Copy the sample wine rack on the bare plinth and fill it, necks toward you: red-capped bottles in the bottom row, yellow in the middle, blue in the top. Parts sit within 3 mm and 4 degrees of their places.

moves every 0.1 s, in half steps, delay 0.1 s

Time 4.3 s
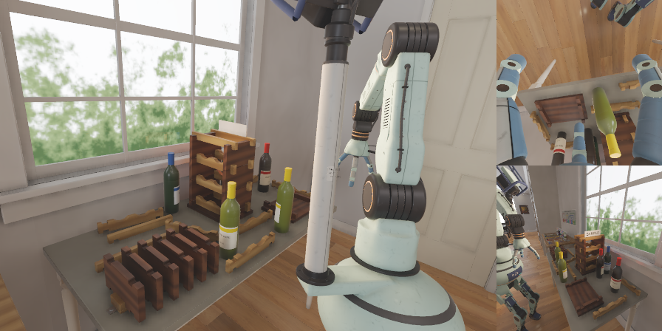C517 R606589505500600500401500487142t500418647i571541647m429541647e594480433

hold
R500492500
R499478503e500478500
R499464503e500458504
R499462505e501450506
R499478503e502462508
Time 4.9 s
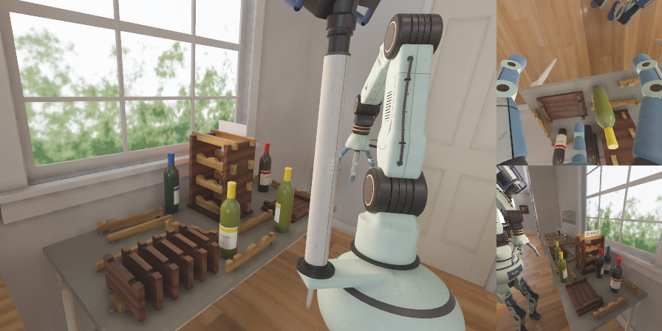C517 R606583505500600501401500487142t500418647i571541647m429541647e594475433

R501494495e500482504
hold
hold
hold
hold
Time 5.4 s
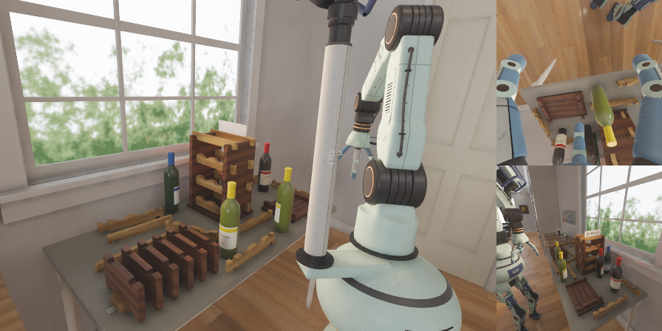C517 R606581505500600500401500487142t500418647i571541647m429541647e594470434

R499470503
R500440500
R499414498
R498396501
R494390501
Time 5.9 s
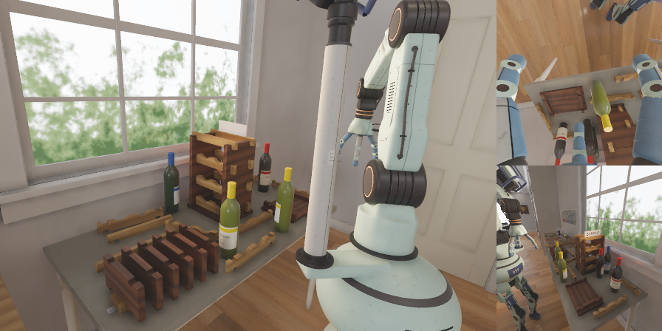C517 R606566505500600501401500487142t500418647i571541647m429541647e593469428

R484396496501498502500
R455410487502492503500
R429428480502488503500
R412440474503486505500
R405448473504486507500
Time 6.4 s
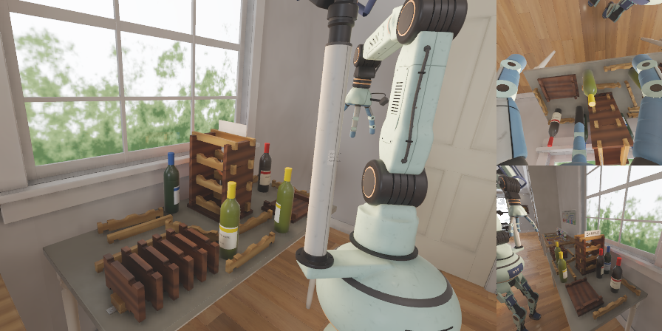C517 R595542502499600503402499481142t500418647i571541647m429541647e592469415

R401452471502486508500
R402454473502486508500
R402454473504484507500
R402454473504484507500
R405456473504486507500
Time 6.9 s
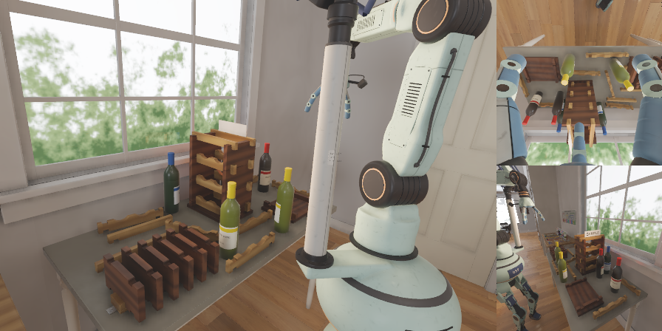C517 R568528494493600507406496467142t500418647i571541647m429541647e598469407

R413460475502488508500
R432470480501490506500
R456482489500492504500
R476492496500496504500
hold
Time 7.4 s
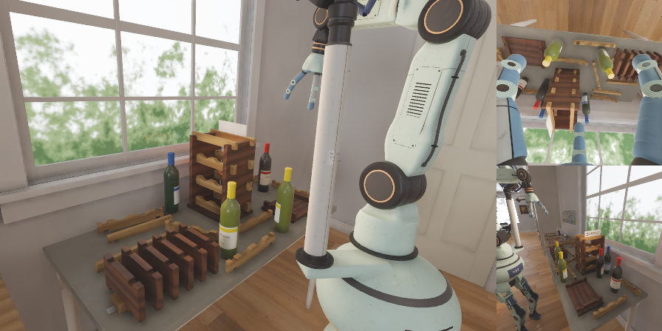C517 R550520489489599508409493458142t500418647i571541647m429541647e602469410

hold
hold
B501499502
B502496507
B505492514
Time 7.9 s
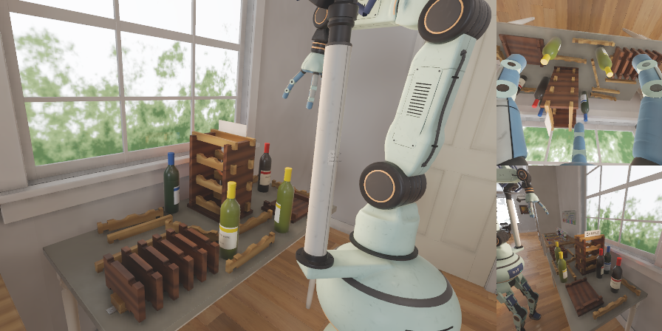C517 R549520489488599508410492458142t500418647i571541647m429541647e602469410

B508488521
B511485528
B514481536
B516478542
B518475547
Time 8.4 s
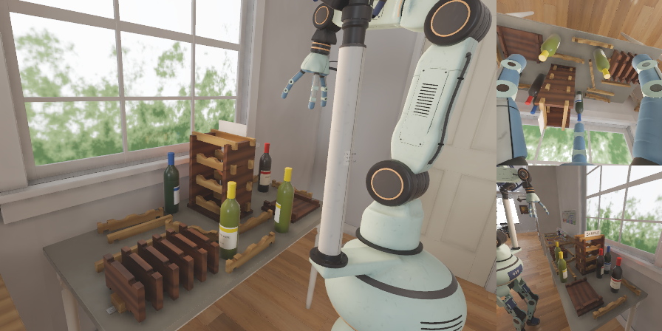C517 R549520490487599507415493448142t500418647i571541647m429541647e609469417

B520472553
B522470557
B524468560
B525466564
B526466567
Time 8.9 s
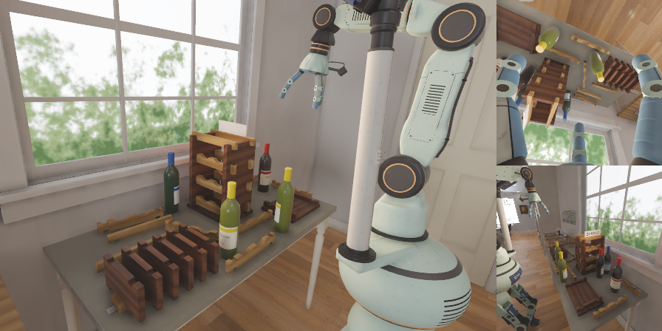C517 R549520494486599504428493431142t500418647i571541647m429541647e623469435

B527465569
B527464569
B527464568
B527465568
B526466566
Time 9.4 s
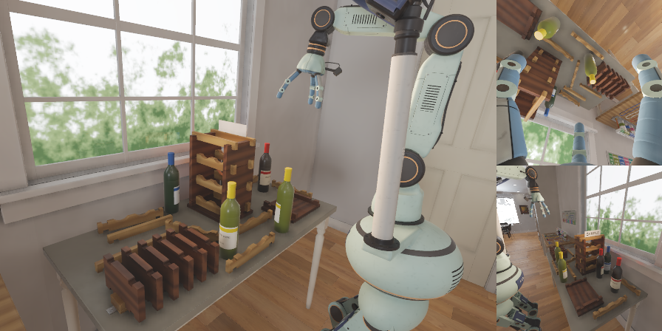C517 R548520499485599500448493415142t500418647i571541647m429541647e634469460

B525467563
B523469560
B521471556
B519473551
B518475546
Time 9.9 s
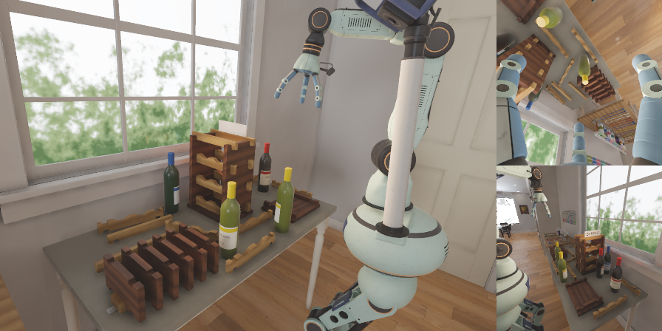C517 R545520502486599497469492405142t500418647i571541647m429541647e638469485

B516479540
B513482533
B510486527
B507489520
B504493513
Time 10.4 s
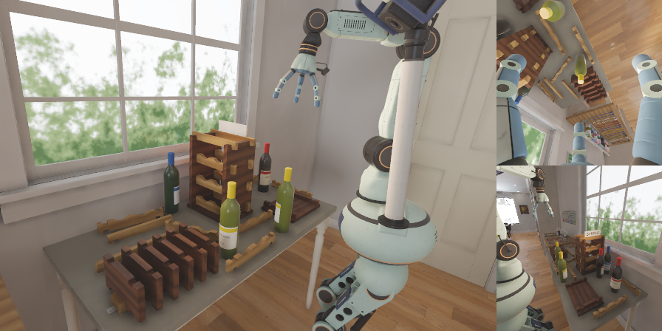C517 R543520504486599495482492402142t500418647i571541647m429541647e638469501

hold
hold
hold
R505518520t500511500i491495500m509495500
R512538547500502500500t500512500i490494500m510494500
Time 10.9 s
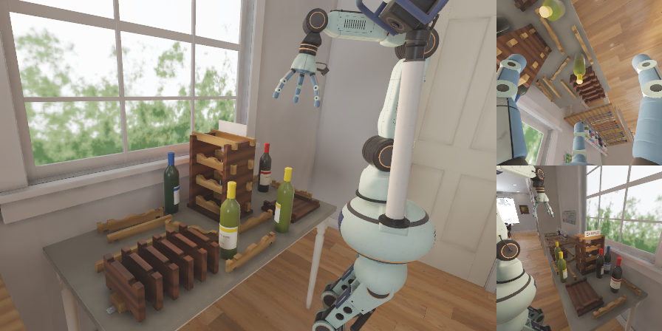C517 R543520504486599495484492402142t500419647i570541647m430541647e638469503

R517558567501506497500t500510499i491495499m509495499
R519572582501508497500t500507499i491495499m509495499
R521578593502510499500t500506500i490494500m510494500
R523582596503512498500t500506500i489494500m511494500
R526582597504512495500t500506500i489494500m511494500
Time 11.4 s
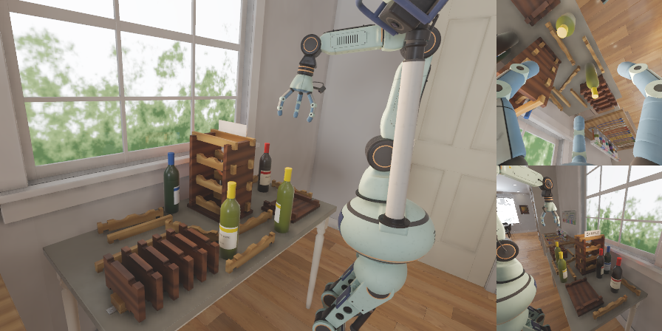C517 R548538525487599495477492403109t500435647i553531647m447531647e637469498

R523582596502510496500t500507500i490494500m510494500
R523582596502510496500t500508500i490494500m510494500
R523582596505512497500t500508500i490494500m510494500
R523582596505512497500t500509500i490494500m510494500
R523582596502512496500t500509500i490494500m510494500
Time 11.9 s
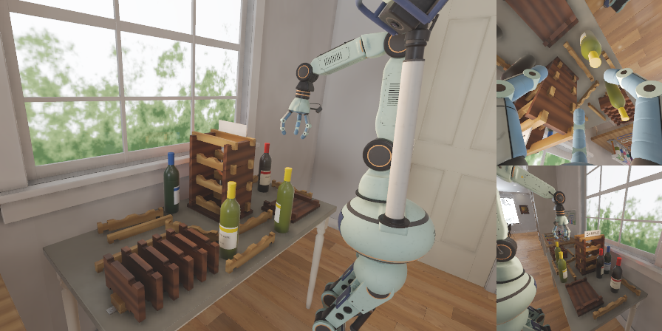C517 R554561552490599497467494406078t500447646i538522647m462522647e625469500

R522582594502512496500t500511500i495497500m505497500
R522582594502512496500t500512500i496498500m504498500
R523584596502512496500t500512500i496498500m504498500
R523584596503510498500t500502500i496498499m504498499
R521582597505510497500t500509497i485491495m515491495
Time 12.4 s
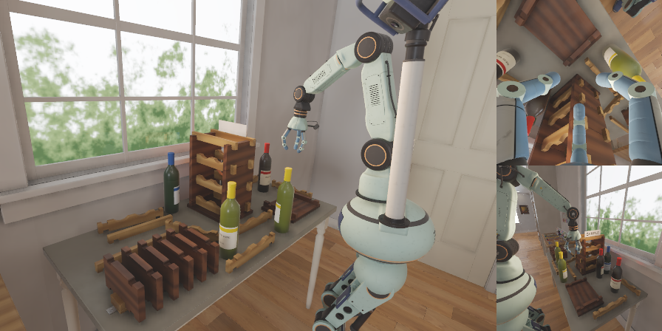C517 R561583578493600498457495410053t500464647i529517647m471517647e609473518

R522582594502512496500t500504499i496498499m504498499
R522582594502512496500t500511497i490494496m510494496
R520582595502512496500t500500502i507504503m493504503
R520584595502512496500t500498502
R520582595503510498500
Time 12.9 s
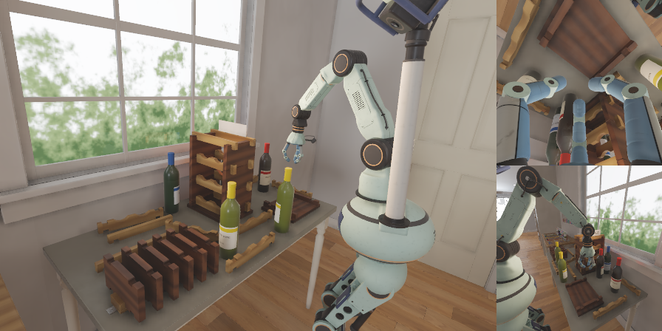C517 R567606604496600499447497415038t500471646i522513645m478513645e599485543

R520582595503510498500
R520582595502512496500m499501500
R520584595502512496500
R520584595502512496500
R520584591502510499500
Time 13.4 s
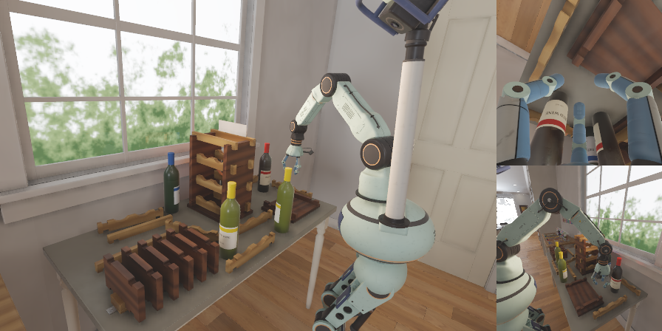C517 R573629630499600499438499421048t500468647i527516647m473516647e596506567

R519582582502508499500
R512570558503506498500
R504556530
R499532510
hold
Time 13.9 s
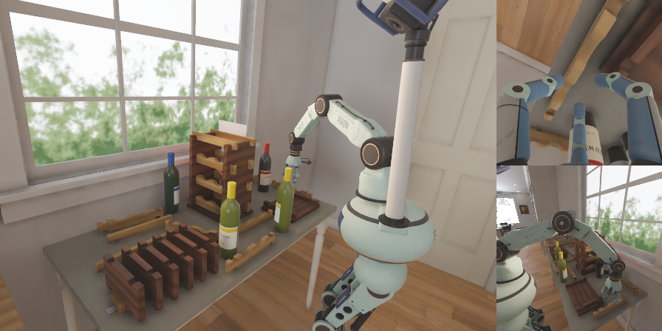C517 R577647646500600500434500425048t500468647i527516647m473516647e597529581

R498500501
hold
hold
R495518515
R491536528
